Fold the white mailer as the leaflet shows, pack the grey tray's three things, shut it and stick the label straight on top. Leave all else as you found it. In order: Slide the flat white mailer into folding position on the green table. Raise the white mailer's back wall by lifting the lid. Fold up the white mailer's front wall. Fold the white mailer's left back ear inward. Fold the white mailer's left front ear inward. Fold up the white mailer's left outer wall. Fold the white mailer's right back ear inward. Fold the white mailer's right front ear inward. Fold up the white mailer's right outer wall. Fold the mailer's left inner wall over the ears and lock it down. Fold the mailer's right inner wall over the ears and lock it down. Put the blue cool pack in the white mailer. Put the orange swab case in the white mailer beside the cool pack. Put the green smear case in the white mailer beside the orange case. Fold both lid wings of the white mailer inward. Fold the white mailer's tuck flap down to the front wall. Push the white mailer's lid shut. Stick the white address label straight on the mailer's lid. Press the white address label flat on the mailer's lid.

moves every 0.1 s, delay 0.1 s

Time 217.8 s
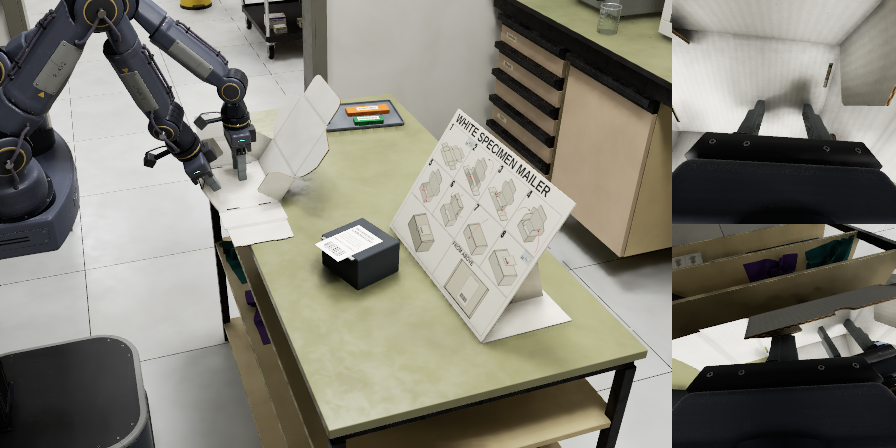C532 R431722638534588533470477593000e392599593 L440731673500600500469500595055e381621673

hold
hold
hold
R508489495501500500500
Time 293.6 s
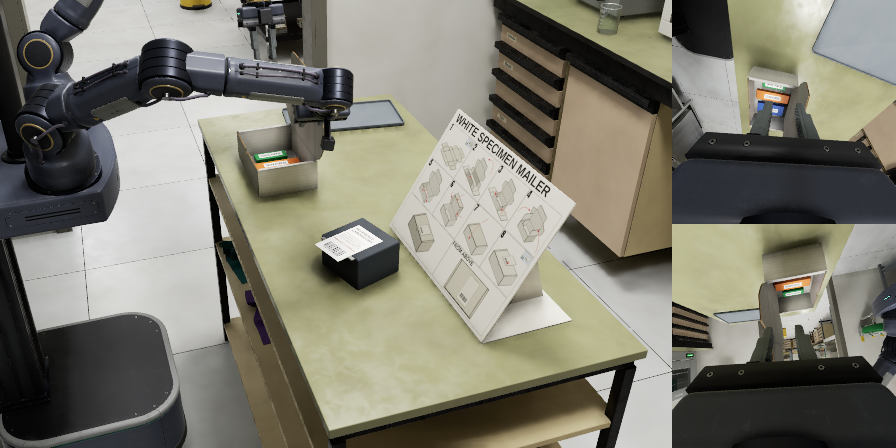C532 R489679635473562574405496468030e428629577 L459674719507597475593503537033e378603725

R523519519501497499500 L533520499500504499500
R515513515 L521514499
hold
hold
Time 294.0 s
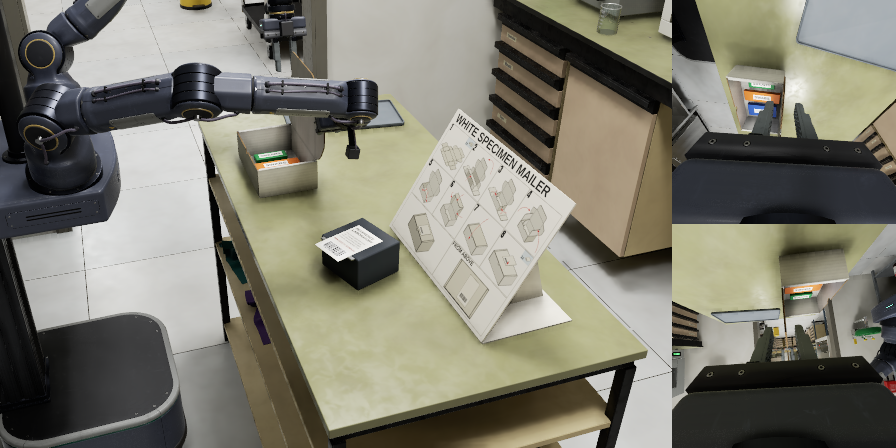C532 R496685640471561574406497466030e435640586 L468680719506597475594503534030e387613724

hold
hold
hold
hold
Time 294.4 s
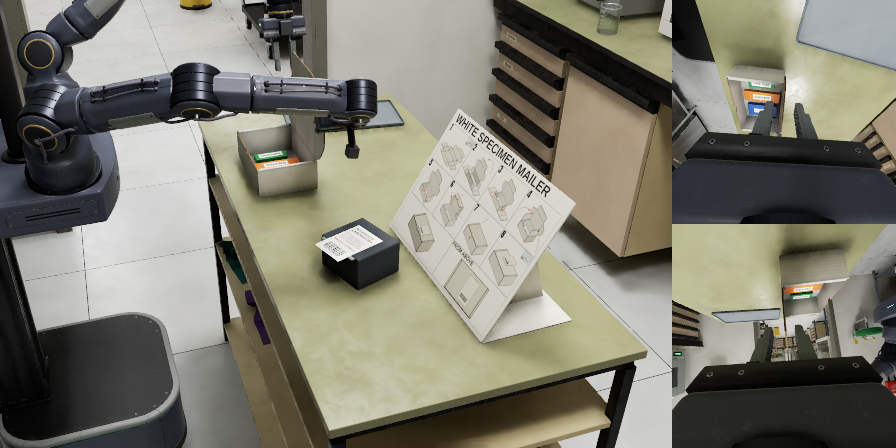C532 R496685640471561574406497466030e435640586 L468680719507597475594503534030e386613724

hold
R497498500 L498499501
hold
hold
R498499501
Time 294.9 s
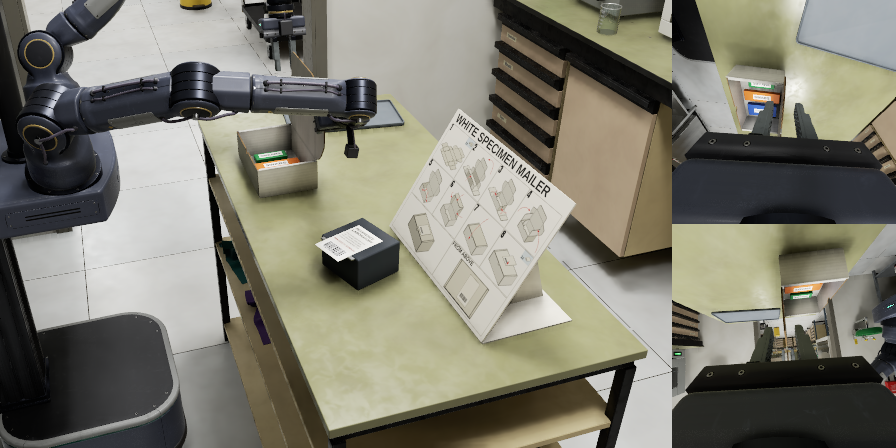C532 R495685640471561574406497466030e435639586 L468680719507597475594502534030e386613724

hold
R497500503500500500497 L498501500
R494508512500499500500 L499514496
R491516521500498499500 L501527493500500500487
R490519524 L501531492
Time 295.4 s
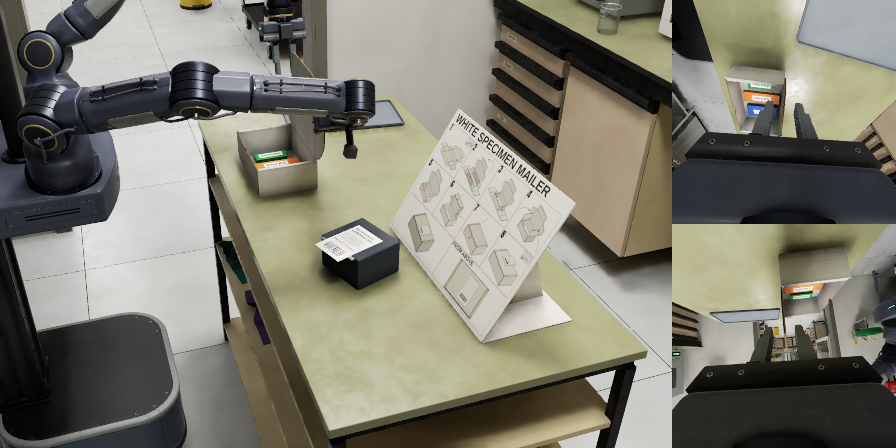C532 R494688645470561573407497465028e435639586 L468686717507597475594503534030e387614724

R491515519500500500487 L500524494
R494508511500500500500 L499513496
L499503499
hold
